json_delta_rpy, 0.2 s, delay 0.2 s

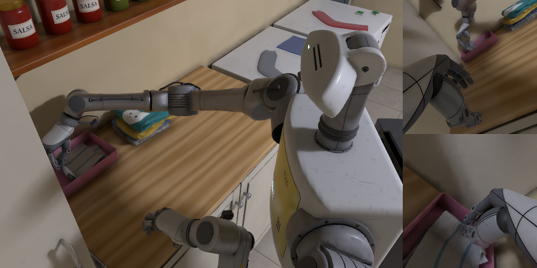R 804 -295 63, 14 12 -98, 56 81 18, 0, tips 18 48 132, 27 60 136, 5 59 136, -11 52 132. L 398 -33 90, 27 -15 -95, -82 48 -31, 59, tips 13 -13 134, 25 -89 135, 7 -89 135, -12 -89 131. Base. Camera 267 475 915, 5 -74 -67, -100 -6 0

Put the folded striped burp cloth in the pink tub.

{"right": {"position": {"x": 3.2, "y": 3.7, "z": -5.8}, "rotation": {"roll": -0.8, "pitch": 1.1, "yaw": 0.0}}}
